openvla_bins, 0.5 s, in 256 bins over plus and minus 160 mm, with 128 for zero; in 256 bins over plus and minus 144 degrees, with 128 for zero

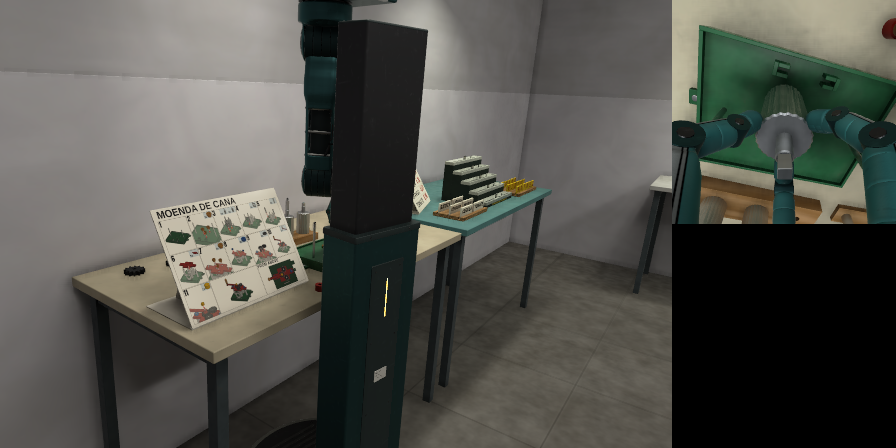R 28 7 1686, -4 96 26, -79 13 -60, 43, tips 0 -29 152, 26 15 152, -25 15 152. Base. Camera 576, 4 -96 -27

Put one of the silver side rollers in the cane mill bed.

127 135 130 128 128 128 48 128 117 135 140 136 140 116 136 139 128 128 128
